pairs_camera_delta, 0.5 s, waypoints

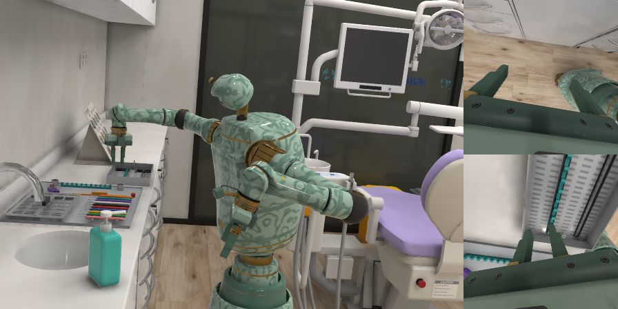R -499 30 2239, -8 98 20, 87 -3 49, 28. L -17 249 1407, -42 89 18, 0 -19 98, 110. Base. Camera 600, 9 -98 -19

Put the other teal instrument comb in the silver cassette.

R: position x=-32 y=+8 z=-84 rotation rx=+2.6 ry=-32.7 rz=-6.6 | L: position x=+0 y=+0 z=+0
